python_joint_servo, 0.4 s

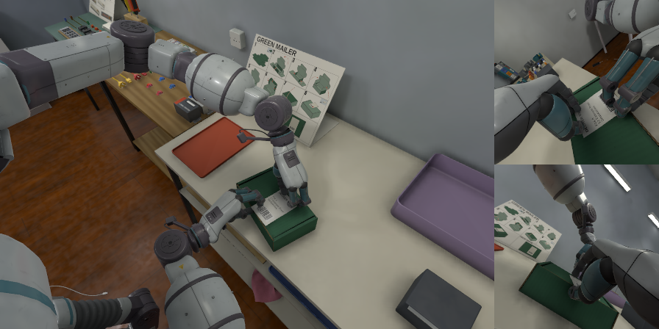R joints 47 35 -85 125 -59 -87 89, 521 3 84, 76 0 -65, 65 -1 76, 23, tips 21 35 154, 30 79 154, 5 79 154. L joints 97 34 -97 98 100 -46 -44, 625 -42 90, 1 0 -100, 13 99 0, 23, tips 22 -38 152, 29 -79 154, 6 -83 154. Torso joints 487. Base. Camera 295 -381 778, 33 57 -75, 81 -58 -7
right.servo_j([0.823, 0.613, -1.492, 2.175, -1.025, -1.517, 1.555])
right.gripper.move(0.023)
right.move_thumb(0.021, 0.035, 0.154)
right.move_index(0.030, 0.079, 0.154)
right.move_middle(0.005, 0.079, 0.154)
left.servo_j([1.698, 0.590, -1.699, 1.708, 1.748, -0.812, -0.761])
left.gripper.move(0.023)
left.move_thumb(0.022, -0.038, 0.152)
left.move_index(0.029, -0.079, 0.154)
left.move_middle(0.006, -0.083, 0.154)
torso.move(0.487)
base.move(0.000, 0.000, 0.000)

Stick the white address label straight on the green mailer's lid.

right.servo_j([0.826, 0.614, -1.487, 2.180, -1.024, -1.516, 1.550])
right.gripper.move(0.021)
right.move_thumb(0.021, 0.037, 0.154)
right.move_index(0.030, 0.079, 0.155)
left.servo_j([1.693, 0.590, -1.701, 1.705, 1.747, -0.809, -0.766])
left.gripper.move(0.029)
left.move_thumb(0.021, -0.034, 0.153)
left.move_index(0.030, -0.082, 0.154)
